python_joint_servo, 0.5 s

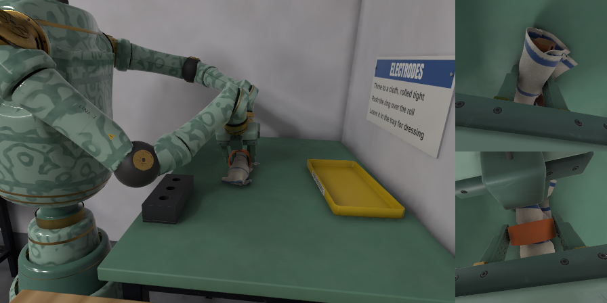R joints 50 1 -42 86 78 -109 2, 521 54 900, 14 46 -88, 99 -14 9, 66. L joints 87 29 -95 83 115 -81 -22, 528 100 876, -3 -23 -97, 99 -14 0, 35. Torso joints 316. Base. Camera 457 -791 1184, 3 95 -30, 100 -2 3
right.servo_j([0.879, 0.025, -0.727, 1.500, 1.356, -1.897, 0.026])
right.gripper.move(0.066)
left.servo_j([1.523, 0.499, -1.661, 1.456, 1.998, -1.421, -0.378])
left.gripper.move(0.035)
torso.move(0.316)
base.move(0.000, 0.000, 0.000)

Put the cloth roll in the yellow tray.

right.servo_j([0.930, 0.030, -0.725, 1.562, 1.430, -1.986, 0.126])
right.gripper.move(0.052)
left.servo_j([1.595, 0.526, -1.656, 1.524, 2.036, -1.458, -0.315])
left.gripper.move(0.025)
torso.move(0.291)
base.move(0.000, 0.000, -0.001)
